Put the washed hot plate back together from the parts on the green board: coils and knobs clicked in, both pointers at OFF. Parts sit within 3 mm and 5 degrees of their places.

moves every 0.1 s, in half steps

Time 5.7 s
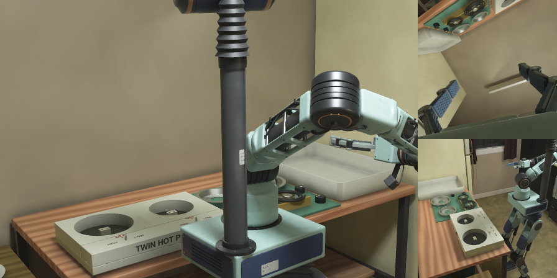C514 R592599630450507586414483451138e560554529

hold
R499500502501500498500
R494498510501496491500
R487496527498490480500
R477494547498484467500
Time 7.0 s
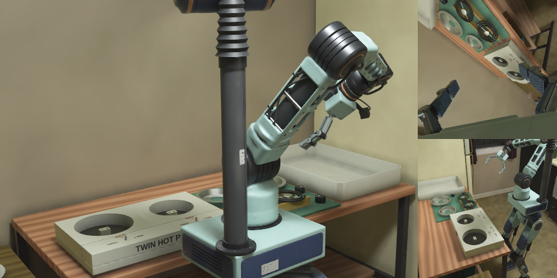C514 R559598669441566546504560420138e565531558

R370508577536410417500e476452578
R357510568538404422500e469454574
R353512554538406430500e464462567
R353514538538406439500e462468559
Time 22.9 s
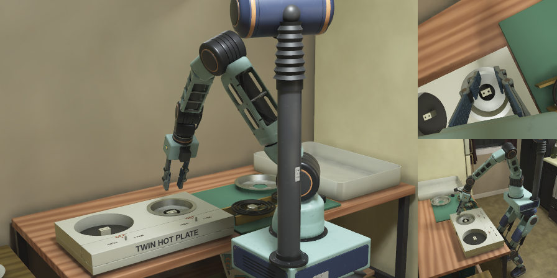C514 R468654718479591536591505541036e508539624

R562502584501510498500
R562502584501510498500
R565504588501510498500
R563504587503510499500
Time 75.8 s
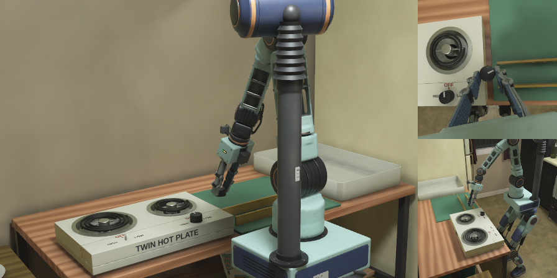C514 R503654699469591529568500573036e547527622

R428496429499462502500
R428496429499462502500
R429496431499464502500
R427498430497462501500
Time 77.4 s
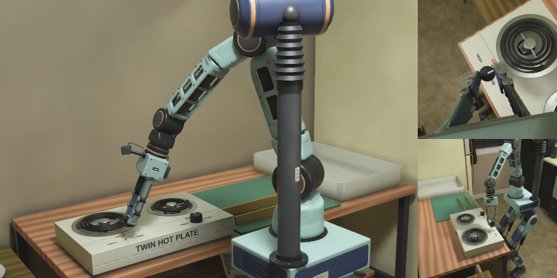C514 R442653640462591485466501594036e528531622

R480506482499490502500
hold
hold
hold
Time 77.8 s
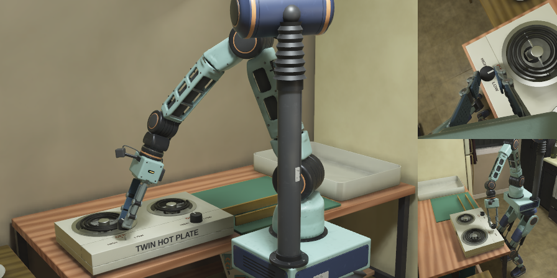C514 R440654638461591483462501592036e526531623

R500518500
R500534500
R500532500
R502522501
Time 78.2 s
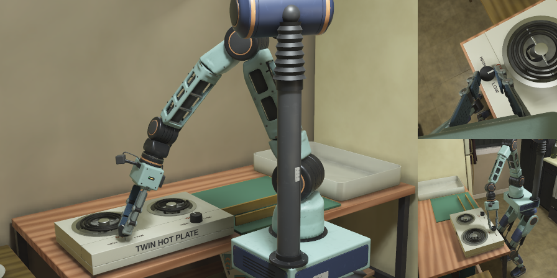C514 R440659638462591483462501592036e524533625

R502516501
R500514500
R500508500
hold
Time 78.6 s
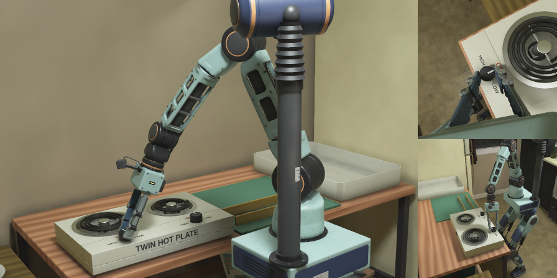C514 R440662638462591483462501592036e522534627

hold
R500508500
R498518499
R498520499
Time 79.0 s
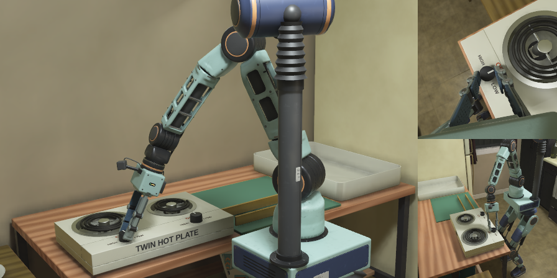C514 R440663638461590483462501592036e521534627

R498528499
R498532499
R498536499
R498538499
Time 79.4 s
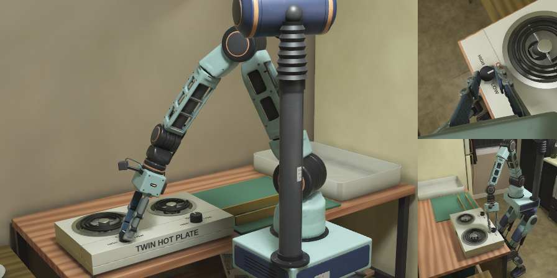C514 R440663638460590483462500592036e521534629

R497540498
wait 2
R498538499
hold
R498536499
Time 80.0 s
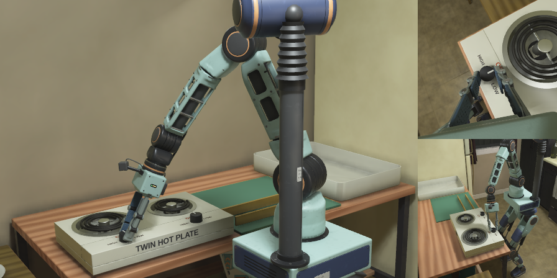C514 R440664638459590483462500593036e521534629

R498528499
R498516499
R498506499
R498500499
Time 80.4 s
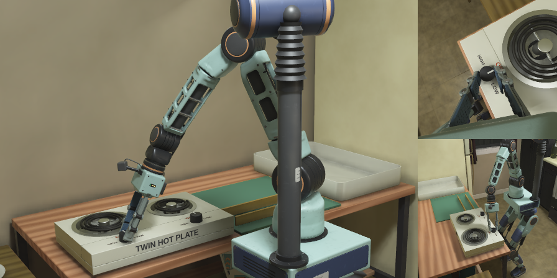C514 R440664638461591484462500593036e522534628

R498498499
hold
hold
R500500500500500500500
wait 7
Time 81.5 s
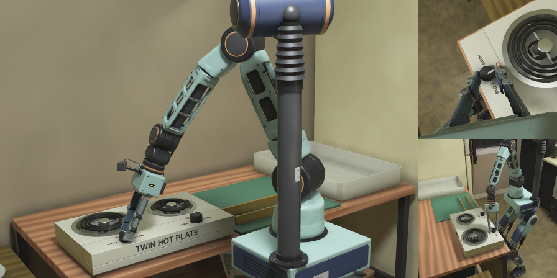C514 R440664638461591484463500593036e521534627

R500500500500500500511
hold
hold
hold
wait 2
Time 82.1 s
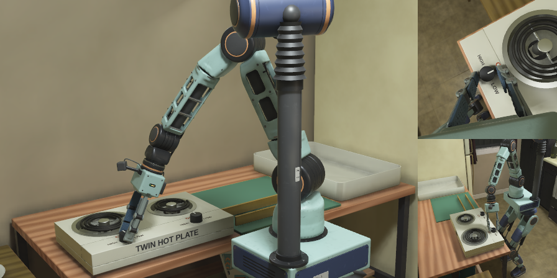C514 R440663638461591484463500593047e521534627

R502470501
R503446499501502498500
R503456499
R498486499500502500500e503496483
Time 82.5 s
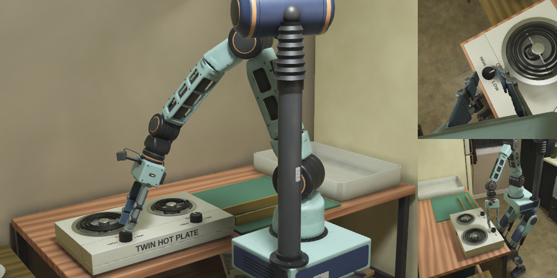C514 R441656638461591485463500593047e526531623

Re492500486
R507484500498508499523
R520452502500520496500
R530432504501530494500
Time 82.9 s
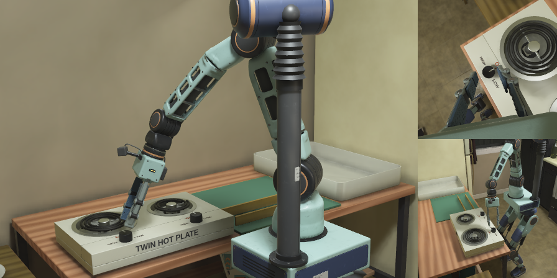C514 R442651639461591487470501596055e530530619

R533434503500536493500
R532442505501538491500
R532442505501538491500
R533444503501536491500
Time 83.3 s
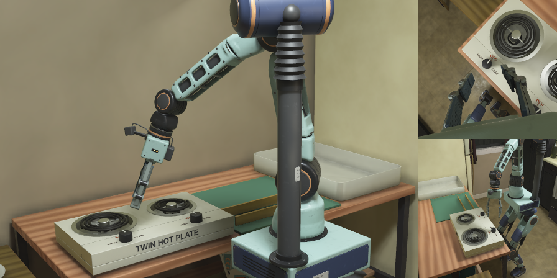C514 R449637639465593498497501600070e544526613

R532446505500534493500
R526452503500530493500
R520464502500524496500
R513478501500514496500
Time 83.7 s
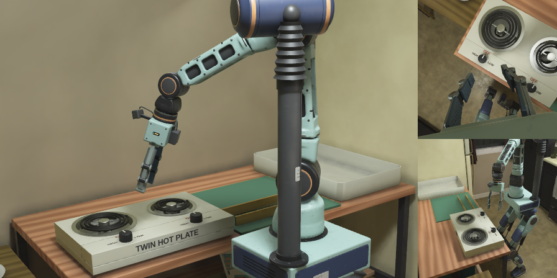C514 R455627640469595506519501598070e553526610

R507492500499506497500
hold
hold
R500500500
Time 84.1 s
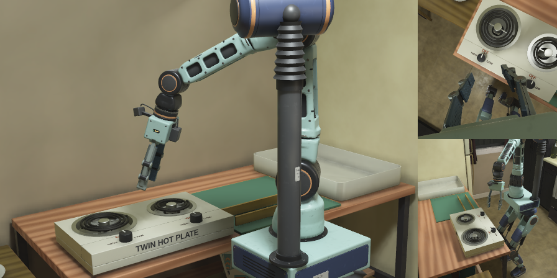C514 R456626640470595506522501598070e554526610

hold
hold
hold
hold
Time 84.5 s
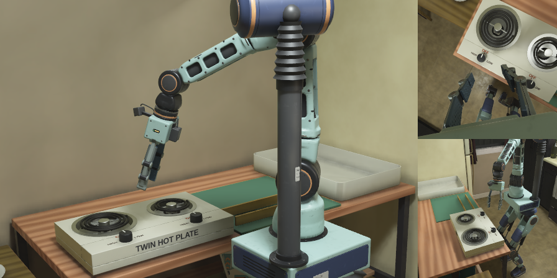C514 R456626640470595506522501598070e554526610

hold
hold
hold
hold
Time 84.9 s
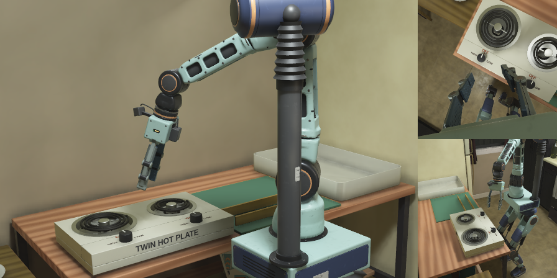C514 R456626640470595506522501598070e554526610

done
